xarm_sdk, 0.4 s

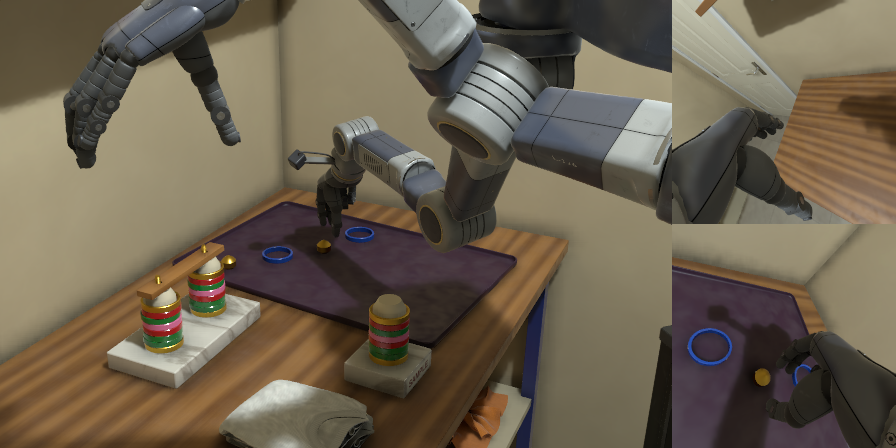R 136 -793 69, 0 0 -100, -3 -100 0, 42, tips 15 18 124, 24 75 126, 6 75 125, -10 40 66, -21 39 60. L 513 -39 508, 0 0 -100, -100 0 0, 96, tips 15 12 123, 21 -106 124, 4 -106 125, -13 -107 122, -28 -104 102. Base. Camera 571 643 721, -27 -88 -40, -95 30 -1
right.set_servo_cartesian([135.7, -792.7, 69.2, -179.9, -0.2, -1.5])
right.set_gripper_position(369)
right.move_thumb(15.0, 18.4, 124.2)
right.move_index(23.9, 74.9, 125.7)
right.move_middle(6.3, 75.3, 125.1)
right.move_ring(-9.5, 40.4, 66.1)
right.move_little(-20.8, 39.4, 59.5)
left.set_servo_cartesian([512.8, -39.1, 508.5, 179.9, 0.1, -90.0])
left.set_gripper_position(850)
left.move_thumb(15.1, 12.0, 123.1)
left.move_index(21.1, -105.7, 124.2)
left.move_middle(4.0, -106.2, 125.3)
left.move_ring(-12.5, -106.9, 121.5)
left.move_little(-28.1, -104.4, 102.2)
base.move(0.0, 0.0, 0.0)

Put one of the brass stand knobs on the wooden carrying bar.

right.set_servo_cartesian([145.2, -804.2, 40.2, -179.9, -0.2, -1.5])
right.set_gripper_position(371)
right.move_thumb(15.0, 18.0, 124.2)
right.move_index(23.9, 75.1, 125.2)
right.move_middle(6.4, 75.6, 125.1)
right.move_ring(-9.5, 40.3, 66.0)
right.move_little(-20.5, 39.4, 59.5)
left.set_servo_cartesian([513.0, -38.9, 508.4, 179.9, 0.1, -90.0])
